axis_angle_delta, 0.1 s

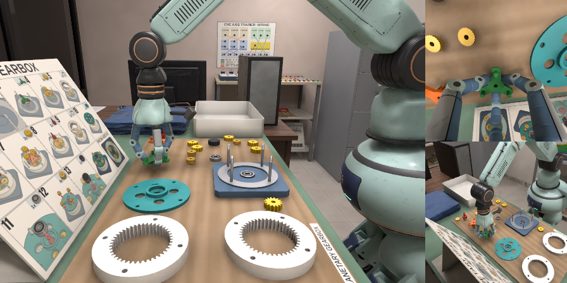R 541 130 36, 0 0 -100, 46 89 0, 25, tips 0 -20 146, 17 10 146, -18 10 146. Base. Camera 286 726 288, 18 -93 -31, -98 -19 1

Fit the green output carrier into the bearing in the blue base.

position: 0.0 0.0 0.8; gripper: 1.0; thumb: 0.0 0.4 -0.1; index: -0.8 -0.4 -0.3; middle: 0.7 -0.4 -0.3
base: 0.0 0.0 0.0
